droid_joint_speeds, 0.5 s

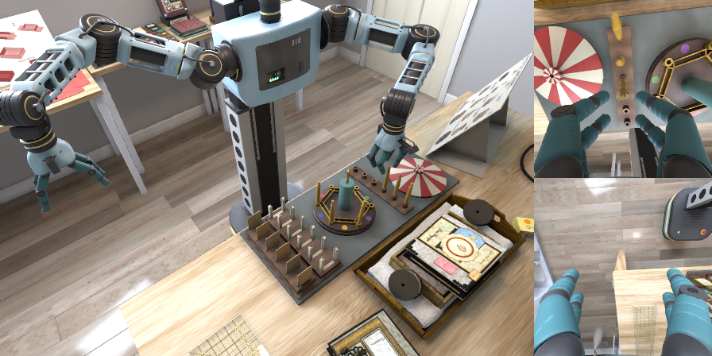R joints 39 128 -53 81 -61 88 52, 215 -671 326, 0 0 -100, 0 100 0, 112, tips 19 -66 131, 19 66 131, -19 66 131, -19 -66 131. L joints 80 40 -90 103 -99 86 -29, 455 128 127, 0 0 -100, -5 -100 0, 34, tips 19 25 131, 19 -25 131, -19 -25 131, -19 25 131. Torso joints 686. Base. Camera 932 -556 870, -62 34 -71, 54 84 -7

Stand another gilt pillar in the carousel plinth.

[0.00, 0.00, 0.00, 0.00, 0.00, 0.00, 0.00, 0.00, 0.000, 0.000, 0.000, 0.000, 0.000, 0.000, 0.000, 0.000, 0.000, 0.000, 0.000, 0.000, -0.05, -0.01, -0.03, -0.02, -0.05, -0.06, -0.01, 0.86, 0.000, -0.015, 0.000, 0.000, 0.014, 0.000, 0.000, 0.015, 0.000, 0.000, -0.014, 0.000, 0.000, 0.000, 0.000, 0.000]
